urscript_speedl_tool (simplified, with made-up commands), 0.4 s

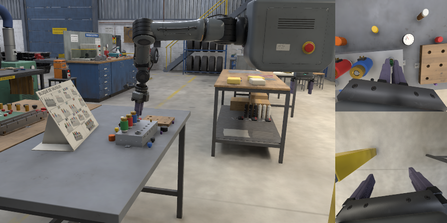R 800 280 1749, 0 100 0, -100 0 5, 94. L -153 383 1560, -13 99 7, 47 0 88, 11. Base. Camera 485, 0 23 97, 100 -2 0

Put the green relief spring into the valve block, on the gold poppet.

right: speedl(in_tool([0.000, 0.000, 0.000, 0.00, 0.00, 0.00]), a=5)
right: rq_move(0)
left: speedl(in_tool([-0.004, 0.001, 0.022, 0.00, 0.00, 0.00]), a=5)
left: rq_move(234)
set_base([0.000, 0.000, 0.000])
